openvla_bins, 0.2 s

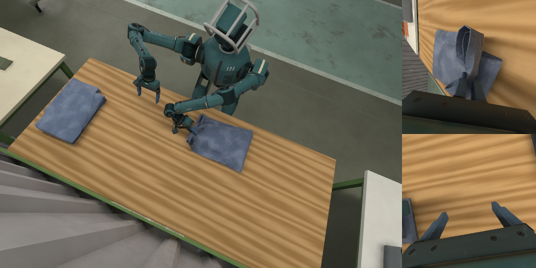R -297 -207 1086, -21 65 73, -92 -39 8, 100. L -38 -9 1134, 60 55 58, -69 0 72, 11. Base. Camera 1112, 8 -38 -92

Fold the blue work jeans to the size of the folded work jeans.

128 128 128 128 128 128 233 127 128 128 128 127 128 13 128 128 128
